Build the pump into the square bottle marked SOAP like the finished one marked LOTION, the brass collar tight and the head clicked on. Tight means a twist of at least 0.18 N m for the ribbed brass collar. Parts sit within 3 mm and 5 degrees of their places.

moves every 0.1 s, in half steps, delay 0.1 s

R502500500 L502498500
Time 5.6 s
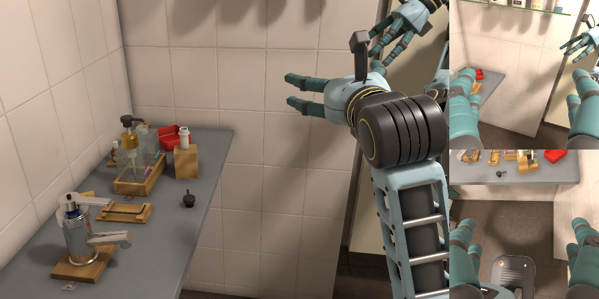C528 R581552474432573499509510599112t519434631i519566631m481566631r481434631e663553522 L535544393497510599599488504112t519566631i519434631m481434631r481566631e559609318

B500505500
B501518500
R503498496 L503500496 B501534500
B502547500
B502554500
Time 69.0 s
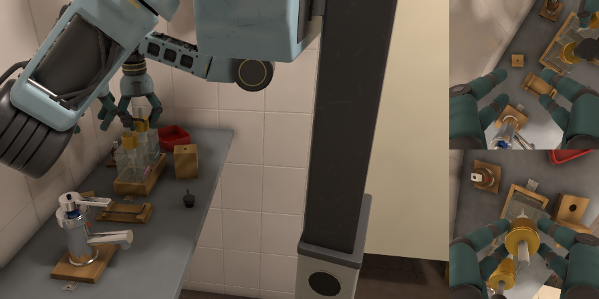C528 R438597482501600500592499540035t518473630i519525630m481525631r481473631e512558471 L419577442479594527592509538040t519528631i519472631m481472631r481528631e434541352

R502500500498340502500
R502500500498338500500t500503500
R502500500498340500500
R504500501498340500500t500501500e499476585
R504498501498340502500
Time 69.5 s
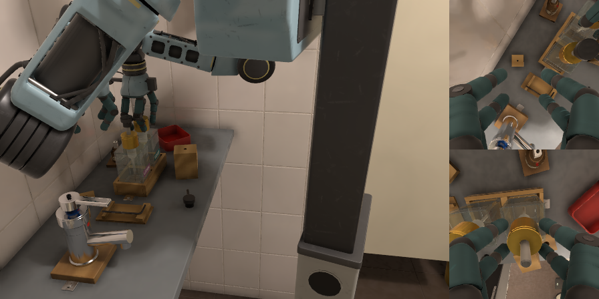C528 R438597482501600500507500600035t518474631i519526631m481525631r481474631e513556487 L419577442479594527592509538040t519528631i519472631m481472631r481528631e434541352

R502498500498338502500
R502498500498338500500
R502498500498338500500
R502500500498340500500
R502500500498366500500
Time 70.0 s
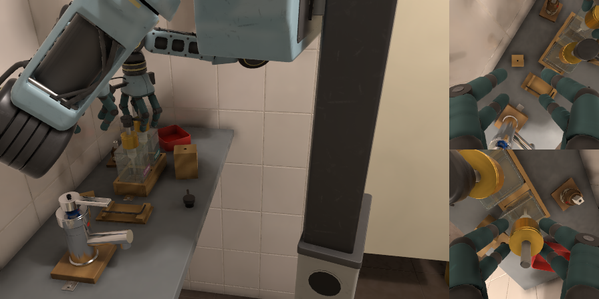C528 R438597482501600500414500551035t518474631i519526631m481525631r481474631e512550501 L419577442479594527592509538040t519528631i519472631m481472631r481528631e434541352

R502500500498412500500
hold
R502498498
hold
hold
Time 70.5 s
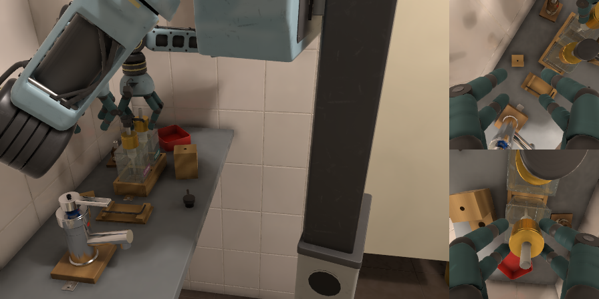C528 R439597483501600500400501504035t518474631i519526631m481525631r481474631e511547505 L419577442479594527592509538040t519528631i519472631m481472631r481528631e434541352

Rt500506500i500494500m500495500r500505500
R502498500500508502500t500512500i500488500m500489500r500511500
R502500500500542502500t500512500r500511500
R502500498500582500500t500505500i500499500m500502500r500510500
R502500498500616498500i500498499m500498500r500501500
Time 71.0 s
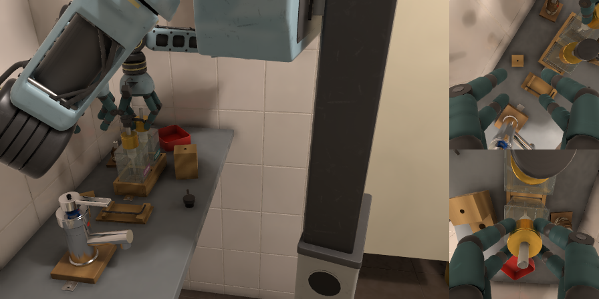C528 R438597483500600499402500521020t518483632i519519632m481521631r481483631e512548504 L419578442479594527592509538040t519528631i519472631m481472631r481528631e434541352

R502500498502632498500t500507497i500487496m500487496r500508497
R502500498502638498500t500513494i500477491m500476491r500516492
R502500498502638500500t500516493i500473488m500473488r500522489
R504500499502640500500i500475488m500475489
R504500499502640500500m500476489e502522442
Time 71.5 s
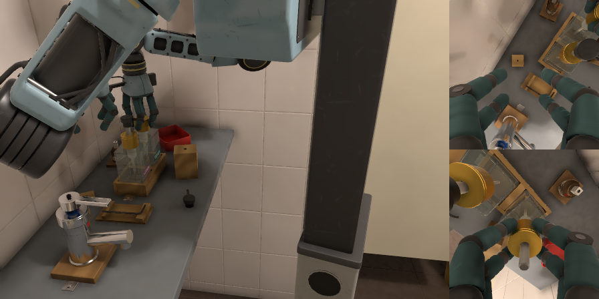C528 R438597483500600499457501590016t519485631i519517631m481518631r481484630e513554493 L419578442479594527592509538040t519528631i519472631m481472631r481528631e434541352

R504500499502640500500i500476489m500477489
R502500498500640498500
R502500498500640498500
R502500498500640498500
R504500499502638498500
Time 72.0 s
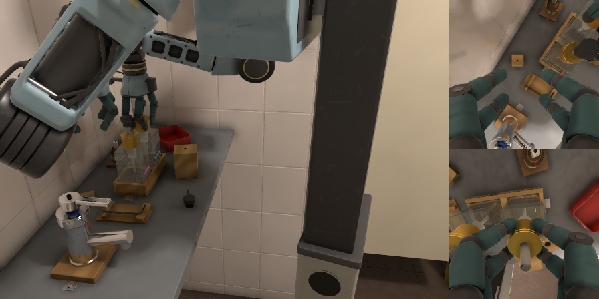C528 R438597483500600499549501587015t519485631i519517631m481517631r481484630e513558480 L419578442479594527592509538040t519528631i519472631m481472631r481528631e434541352

R504500499502638498500e491504430
R504500499502638498500
R504500499502632498500
R504500499500598498500
hold
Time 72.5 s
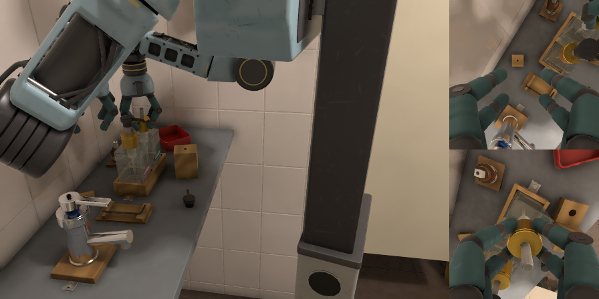C528 R438597483500600499599500517015t519485631i519517631m481517631r481484630e511558466 L419578442479594527592509538040t519528631i519472631m481472631r481528631e434541352

R502500498500524500500
R502500498
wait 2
Rt500507498i500488496m500488496r500511496
Rt500501500i500499500m500501500r500500501
Rt500498500i500502500m500502500r500498500
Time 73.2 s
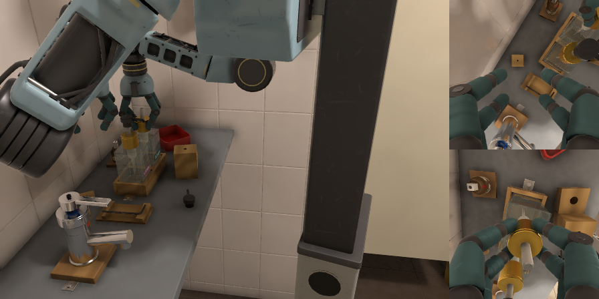C528 R438597483500600500600500506016t519485631i519517631m481518631r481484630e511558464 L419578442479594527592509538040t519528631i519472631m481472631r481528631e434541352

R502500498500490500500t500496500i500504500m500504500r500496500
R502500498500450500500t499491500i500508500m500508500r500492500
R502498498500404500500t499490500i500509500m500508500r500491500e508504558
R502498500500368500500t499491500i500505500m500504500
R502498500500350500500r500498500
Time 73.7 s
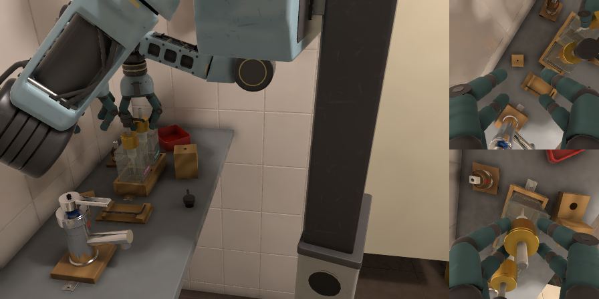C528 R438597482500600500594500534036t519474631i519526631m481526631r481475631e512558470 L419578442479594527592509538040t519528631i519472631m481472631r481528631e434541352

R502500500498344500500t500501500
R502498500498342502500i500499500e507486586
R502500500498342502500
R502498500498342502500
R502500500498342500500
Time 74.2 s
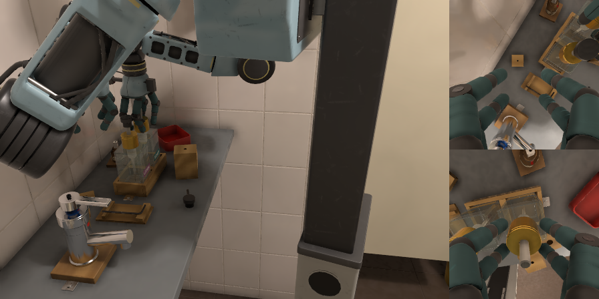C528 R438597482500600500517500599036t519474631i519526631m481527631r481474631e513556486 L419577442479594527592509538040t519528631i519472631m481472631r481528631e434541352

R504498501498342500500
R502498500498342500500
R502498500498342502500
R502498500498342502500
R502500498498350500500
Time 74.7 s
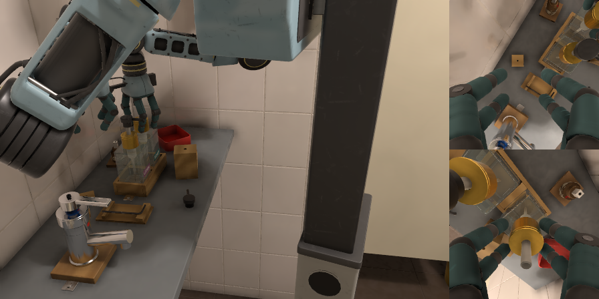C528 R438597482500600500421500562036t519474631i519526631m481527631r481474631e513550500 L419578442479594527592509538040t519528631i519472631m481472631r481528631e434541352

R502500498498390500500
hold
hold
R502498500500492500500
hold
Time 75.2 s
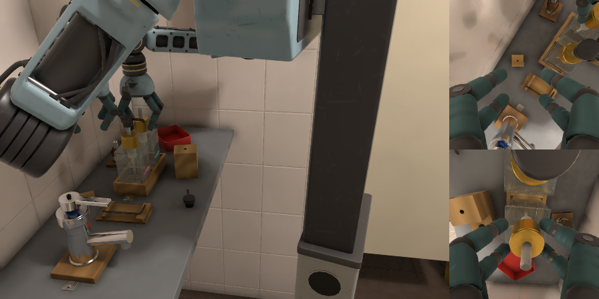C528 R438597482501600499400501508036t519474631i519526631m481527631r481474631e512547504 L419578442479594527592509538040t519528631i519472631m481472631r481528631e434541352

hold
hold
Rt500512500i500487500m500488500r500512500
R502500498500508500500
R502500498500542500500t500511500i500491500m500488500r500512500
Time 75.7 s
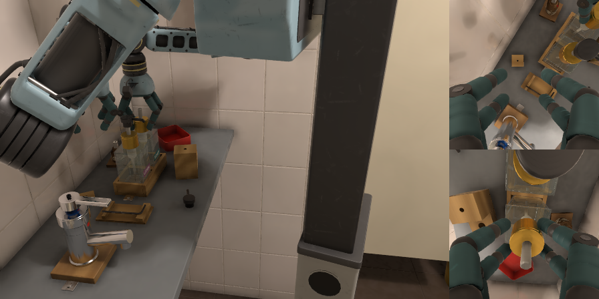C528 R438597483501600500400501508022t519481631i519520632m481520631r481481631e511547504 L419577442479594527592509538040t519528631i519472631m481472631r481528631e434541352

R502500498500582500500t500501498i500495497m500497498r500502498
R504500499500616500500t500505497i500487494m500490495r500507496e505524464
R502500498500632500500t500510495i500480491m500483492r500514493
R502500498502636500500t500513494i500479490m500480491r500519491
R502498498502638500500i500479490r500520491
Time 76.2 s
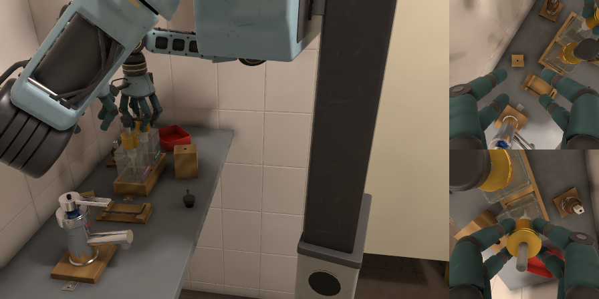C528 R438597483500600499429501570018t519483630i519517630m481516630r481483630e513552498 L419578442479594527592509538040t519528631i519472631m481472631r481528631e434541352

R502498498502638498500
R502498498500638498500
R502498498500638498500t499511496
R502498498502638500500
R504498499502638500500e497514435
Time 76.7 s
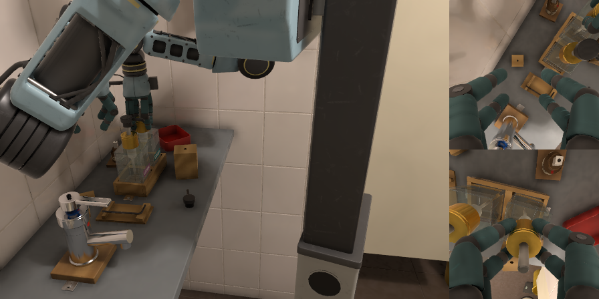C528 R438598483501600499514501599017t519483629i519517630m481516630r481483630e513556485 L419577442479594527592509538040t519528631i519472631m481472631r481528631e434541352

R504498497502638500500
R502498498502638498500
R502498498502638498500
R502498498500638498500e485502429
R504498499500632498500
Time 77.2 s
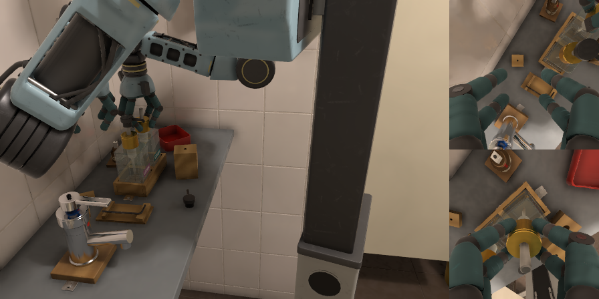C528 R438598483500600499588500547017t519483629i519517630m481516630r481483630e513558471 L419578442479594527592509538040t519528631i519472631m481472631r481528631e434541352

R504498499502598498500
hold
hold
R502498498500506500500t499509497i500483493m500486494r500515493
Rt499506498i500487495m500489496r500512495
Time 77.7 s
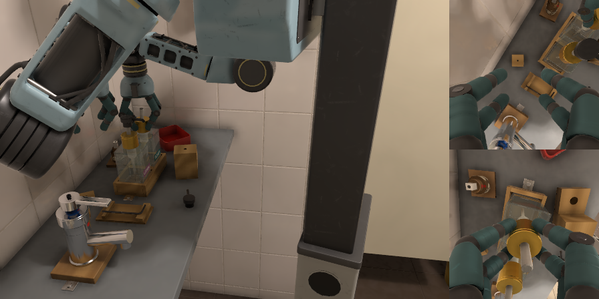C528 R439598483501600500600499506017t519483629i519517630m481516630r481484630e511558465 L419577442479594527592509538040t519528631i519472631m481472631r481528631e434541352

hold
Rt500504499i500493498m500494498r500506498
Rt500501500i500499500m500499500r500501500
Rt500498500i500502500m500502500r500498500
Rt500496500i500504500m500504500r500496500
R502498500500474500500t500494500i500506500m500506500r500494500
R502498500500430500500t500493501i500506500m500507500r500493501
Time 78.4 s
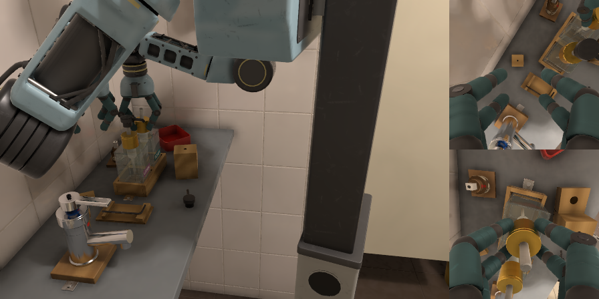C528 R439598482500600499600500508027t519478630i519522631m481521630r481478630e511558465 L419578442479594527592509538040t519528631i519472631m481472631r481528631e434541352

R502498500500386500500t499494501r500494501e509500566
R502498500500358502500
R502500500500348502500t500500501r500499500
R502500500498344502500t500501500
R502500498498344500500r500501500
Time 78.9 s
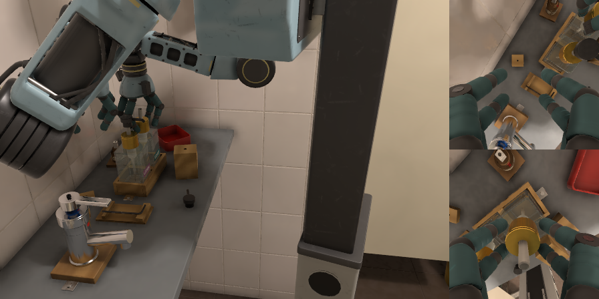C528 R438598483500600500557500582036t519473631i519526631m481526631r481473631e513558478 L419577442479594527592509538040t519528631i519472631m481472631r481528631e434541352

R502498498498344500500e501482585
R502498500498344500500
R502498500498344500500
R504500501498344500500
R504500501498344502500
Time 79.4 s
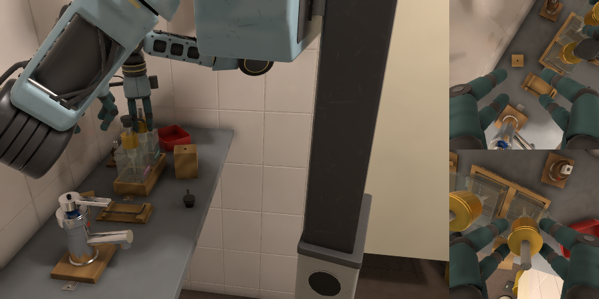C528 R438598482501600500456500590036t519474631i519526631m481526631r481474631e513554494 L419578442479594527592509538040t519528631i519472631m481472631r481528631e434541352

R504498501498344500500
R502498500498344500500
R502498500498370500500
R502500500498414500500
hold
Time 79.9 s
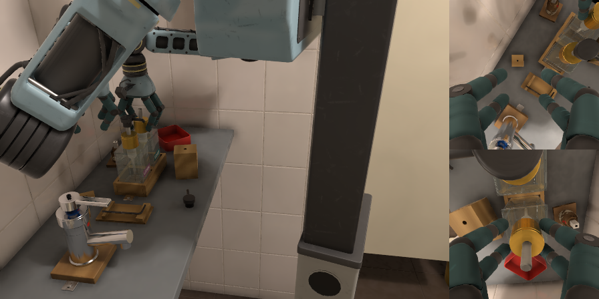C528 R439598483501600500401501517036t519474631i519526631m481526631r481474631e512548504 L419578442479594527592509538040t519528631i519472631m481472631r481528631e434541352

hold
hold
R500498498
Rt500505500i500495500m500495500r500506500
Rt500512500i500488500m500489500r500512500
R502498498500508500500m500489500r500512500
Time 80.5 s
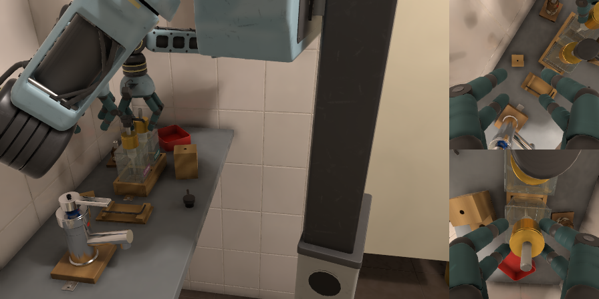C528 R439598483501600500401501510031t519477631i519524631m481524631r481477631e511547505 L419577442479594527592509538040t519528631i519472631m481472631r481528631e434541352

R502498498500542500500t500505500i500499500m500495500r500502500
R504500499500582500500t500501498i500494497m500495498r500504497
R502500498500614500500t500507496i500484493m500486494r500513494
R502500498502628500500t500511495i500479491m500480491r500519491
R502498498502634500500t500513495i500480491m500480491r500520491
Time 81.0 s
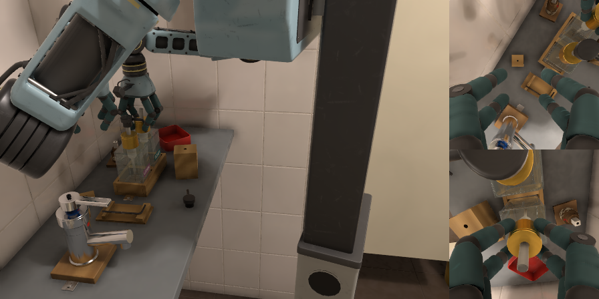C528 R438598483501600499413501550018t519483630i519517630m481518630r481483630e513551499 L419578442479594527592509538040t519528631i519472631m481472631r481528631e434541352

R502498498502636500500t500512495
R502498498502636500500e503522446
R502498498500636500500
R504498499500636498500
R502498498500638498500
